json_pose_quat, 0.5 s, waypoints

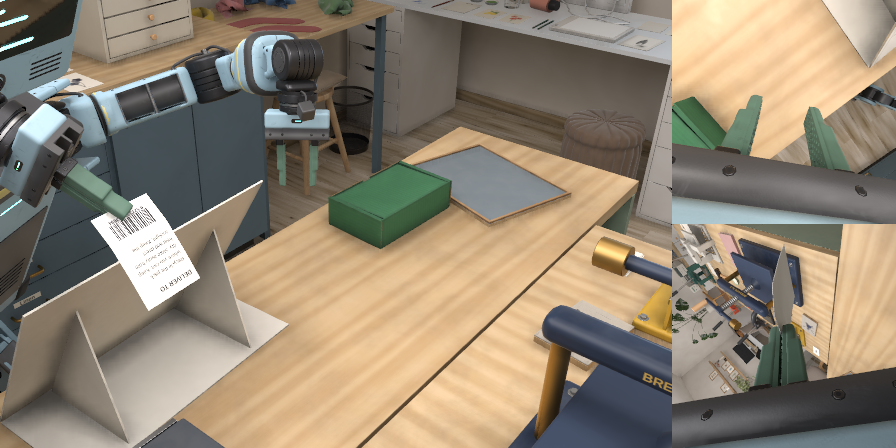R 539 -245 397, 80 11 -59, -60 22 -77, 0. L 560 269 181, 6 -25 -97, -96 -28 1, 43. Base. Camera 975 -858 808, -25 82 -52, 96 29 0
{"right": {"position": [0.539, -0.245, 0.397], "rotation": [0.381, -0.576, 0.682, -0.241], "gripper": 0.000}, "left": {"position": [0.560, 0.269, 0.181], "rotation": [0.080, 0.793, -0.595, 0.100], "gripper": 0.043}, "base": [0.000, 0.000, 0.000]}

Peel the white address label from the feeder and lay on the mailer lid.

{"right": {"position": [0.538, -0.244, 0.397]}, "base": [0.004, 0.043, -0.023]}
